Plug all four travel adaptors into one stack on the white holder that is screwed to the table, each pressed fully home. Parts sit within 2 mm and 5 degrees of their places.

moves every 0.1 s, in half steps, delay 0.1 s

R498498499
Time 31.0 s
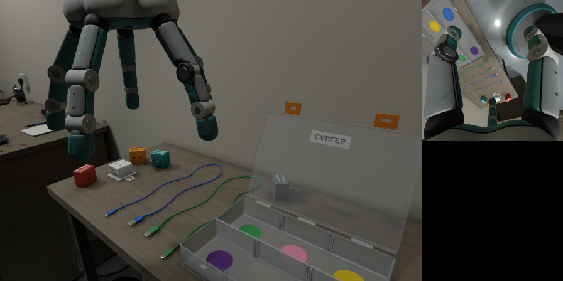C521 R480523321500600500417500556158t500410647i585472647m553573647r447573647l415472647e389416309

B502497500
B507490500
R503500499 B514479500
B521468500
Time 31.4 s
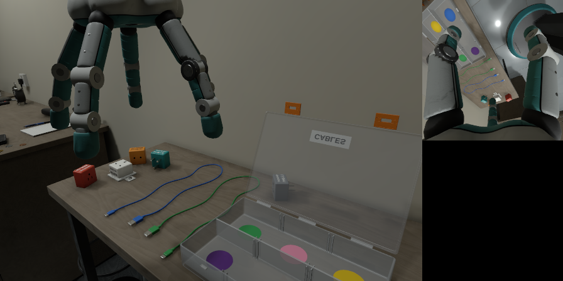C521 R484523321500600500417500556158t500410647i585472647m553573647r447573647l415472647e394416309

B527460500
B531454500
B534450501
B536447501
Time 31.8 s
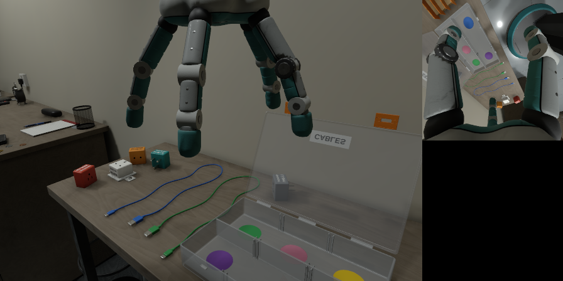C521 R508523321500600500417500556158t500410647i585472647m553573647r447573647l415472647e418416309

B536447500
B534449500
B531453500
B527460500
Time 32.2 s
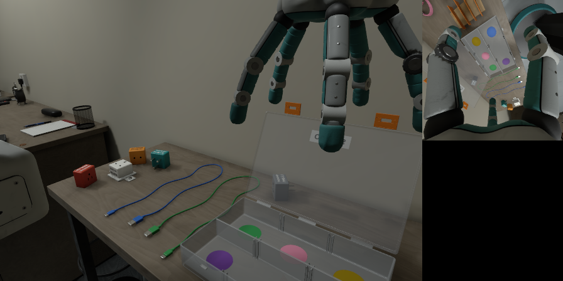C521 R532524321500600500417500556158t500410647i585472647m553573647r447573647l415472647e438416309

B522468500
B516477500
B509487500
hold
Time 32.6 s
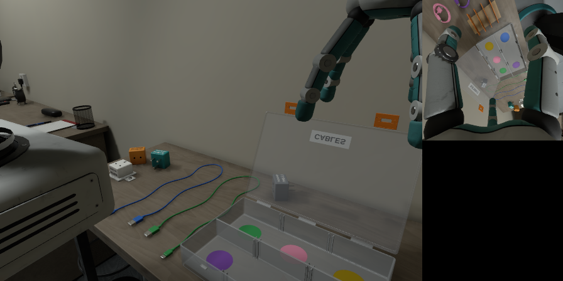C521 R549524321500600500417500556158t500410647i585472647m553573647r447573647l415472647e457416309

hold
hold
hold
hold
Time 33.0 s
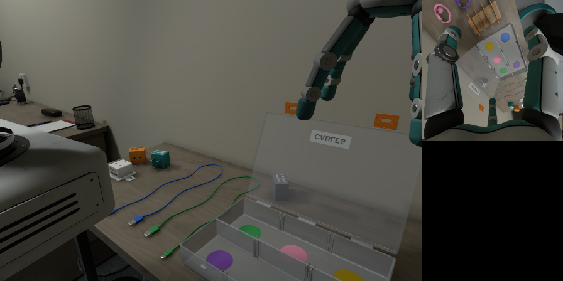C521 R547523321500600500417500556158t500410647i585472647m553573647r447573647l415472647e457416309

hold
hold
hold
R495494502502514496500t500503500i497501500m498498500r502498500l503501500
R487490507501530494500t500506500i494502500m496495500r504495500l506502500
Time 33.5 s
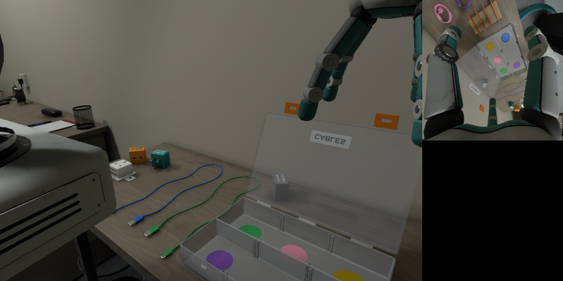C521 R548523321500600500417500556158t500410647i585472647m553573647r447573647l415472647e457416309

R464490522502544492500t500509500i491503500m495493500r505493500l509503500
R438498540504550493500t500510500i491503500m494492500r506492500l509503500
R416508555506546494500t500509500i490503500m494491500r506491500l510503500
R404518562505538498500t500507500i490503500m494491500r506491500l510503500
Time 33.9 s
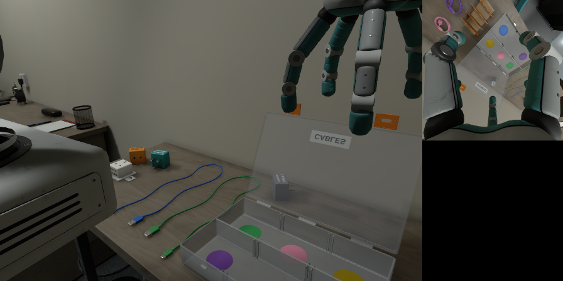C521 R541522326505600501437503578144t500420647i576475647m547565647r453565647l424475647e448414308

R401524563504528502500t500505500i490503500m494491500r506491500l510503500
R403528564503520504500t500505500i490503500m494491500r506491500l510504500
R403530564503514504500t500506500i490504500m494491500r506491500l510504500
R405532565503508504500t500507500i490504500m493491500r507491500l510504500
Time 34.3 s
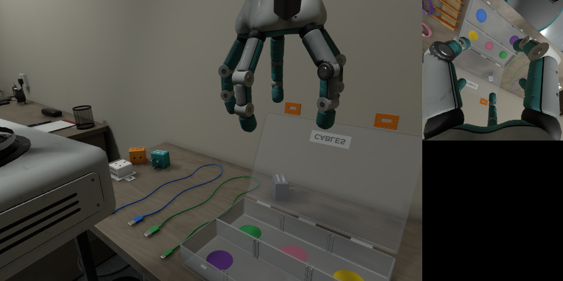C521 R517528342506600502458501591118t500429647i562480647m538552647r462552647l438480647e433414304

R405534565502502505500t500508500i489504500m493491500r507491500l511503500
R405534565501500507500t500509500i489503500m493491500r507491500l511503500
R405534565498498508500t500509500i489503500m493491500r507491500l511503500
R405536565498494508500t500509500i490503500m496495500r504495500l510503500
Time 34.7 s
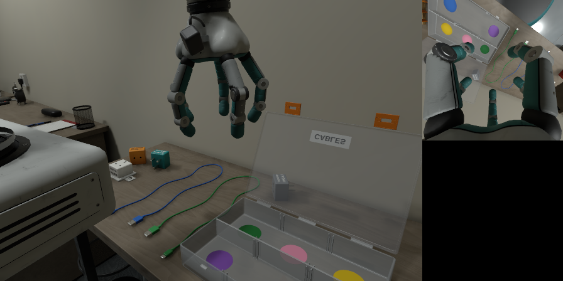C521 R499534354504600502460500592096t500438647i551484647m531543647r469543647l449483647e431414302

R405536565496492507500t500509500i495502500m497496500r503496500l505502500
R406536563494492506500t500509500i496501500m497496500r503496500l504501500
R406536566495492504500t500505500
R406538566495492504500t500506500
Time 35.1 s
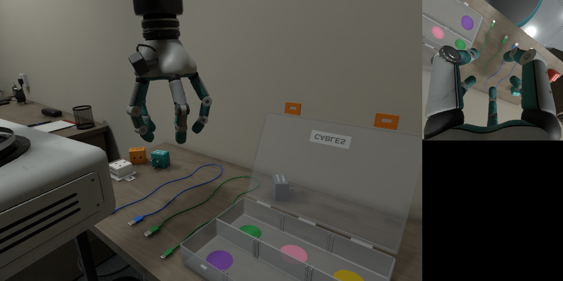C521 R478542368500600498457502590078t500450647i543486647m527537647r473537647l457486647e436414305

R405540565495494504500t500504499i495502499m497496499r503496499l505502499
R405540565494496503500t500513496i483506494m490485494r510485494l517506494
R406538566t500502500i501500500m501501500r499501500l499500500
R406540566498500499500
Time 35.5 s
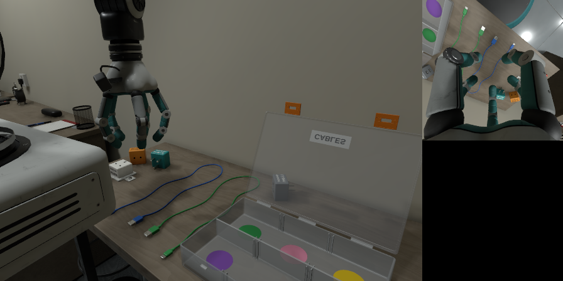C521 R457551382499600493453506588062t500458646i535488645m522530645r478530645l465488645e440415319

R406540563500504500500
R406542563501508498500
R406542563503514499500
R406542561505520498500
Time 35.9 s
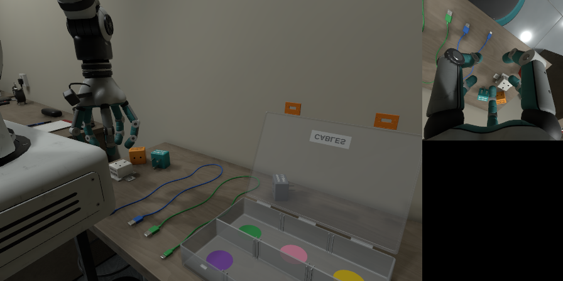C521 R437560396501600492456508590070t500457647i541487647m525534647r475534647l459487647e437419336

R412542560507528499500
R418542556509536500500
R433536546509542500500
R451528533508544502500
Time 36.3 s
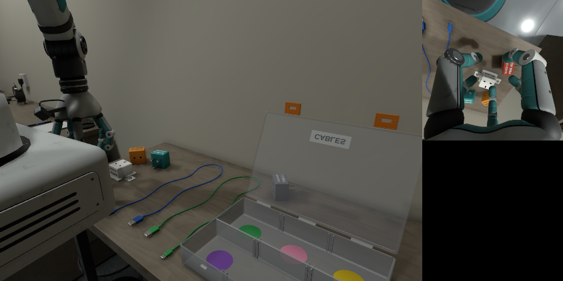C521 R418569409501600495476505597070t500457647i541487647m526535647r474535647l459487647e428426350

R472518519508538502500
R489510508505528503500
R497504501502516501500
hold
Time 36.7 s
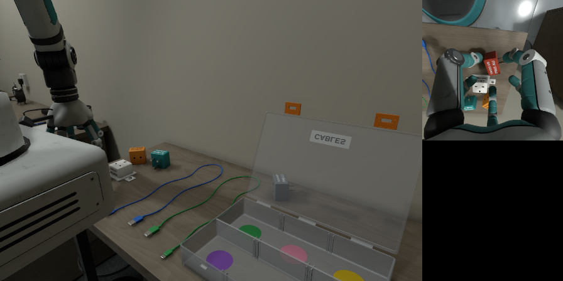C521 R410574414500600500505500600070t500457647i541487647m526535647r474535647l459487647e425429355

hold
R501498498502500501500
hold
hold
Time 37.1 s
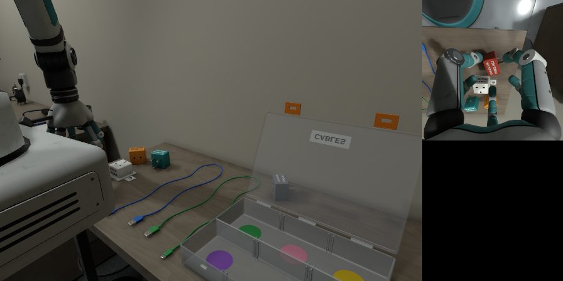C521 R410574414500600500506500600070t500457647i541487647m526535647r474535647l459487647e425429355

hold
hold
R500498496
hold
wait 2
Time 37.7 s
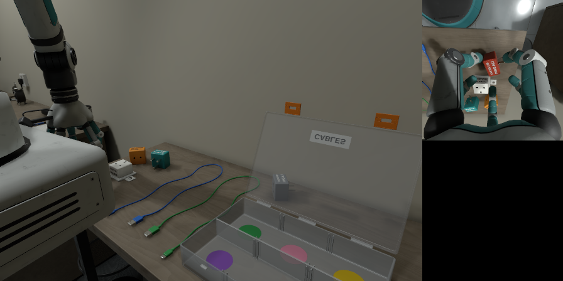C521 R410574414500600500506500600070t500457647i541487647m526535647r474535647l459487647e425429355

R503510499500502500500
R505524503
R505536503
R502540501t500502500i498501500m499498500r501498500l502501500
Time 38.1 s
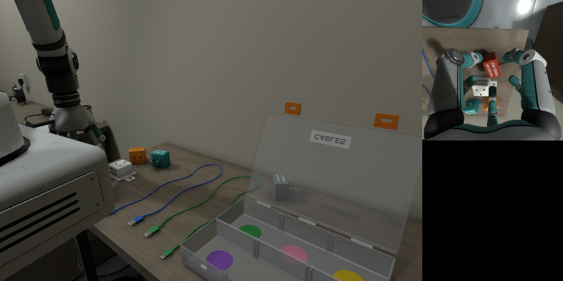C521 R411579415500600500507500600070t500457647i541487647m526535647r474535647l459487647e424432359

R501536498
R501528498t500504499i494502499m496495499r504495499l506502499
R501514498t500502500i498500500m499499500r501499500l502500500
Rt500501500i499500500m499499500r501499500l501500500
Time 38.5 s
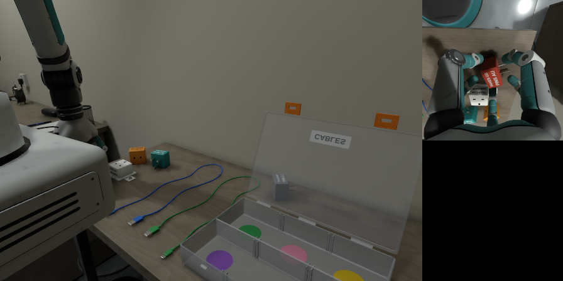C521 R411585415500600500507500600063t500460646i537488646m523532646r477532646l463488646e423435362

Rt500505499i494502498m496495498r504495498l506502498
R500498496t500501500i499500500m499499500r501499500l501500500
Rt500504500i497501500m498497500r502497500l503501500
Rt500504501i497501501m498498501r502498501l503501501
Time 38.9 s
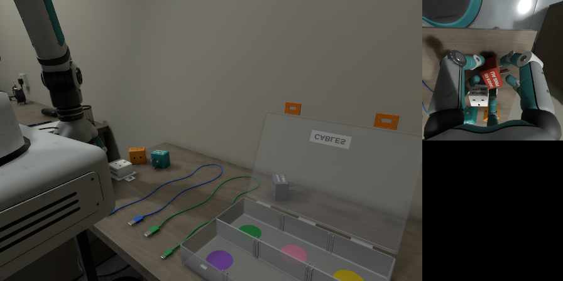C521 R411585415500600500507500600058t500463646i535489646m522530646r478529646l465489646e423435363

R501498498m498497500
Rt500505500i496501500m497497500r503497500l504501500
Rt500506500i495502500m497496500r503496500l505502500
Rt500506500r503496500
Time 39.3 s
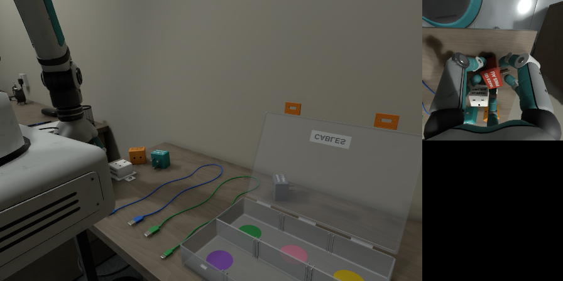C521 R411585415500600500507500600048t500469647i530490646m518526646r481527647l470490646e423435363

Rt500500499i496502500m498496500r499500500l504502500
Rt500499499i495501500m498496500l505501500
Ri495501500m497496500l505501500
Ri495501500m497496500l505501500
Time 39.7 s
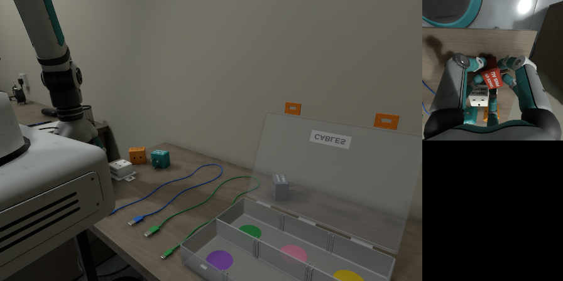C521 R411585415500600500507500600046t500468647i525492647m516521647r480528647l475492647e423435363

Ri499500500m497496500l505502500
Ri501500500m498498500l502501500
Rt500504498i494502497m497496497r504494497l505502497
Rt500509497i488504494m493491494r508489495l511504494
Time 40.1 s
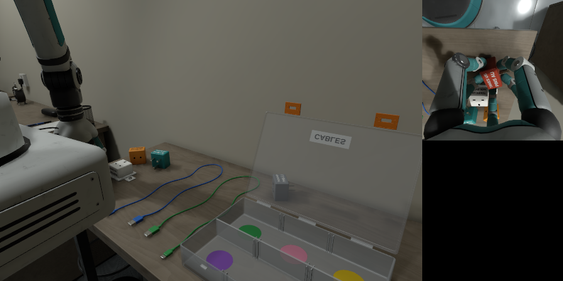C521 R411585415500600500507500600044t500468646i524492647m515519647r480527647l477492647e423435363

Rt500512496i484505492m491488492r510486494l515505492
Rt500511496i486504493r509488494
Rr509488494
Ri487503494
Rm491490494
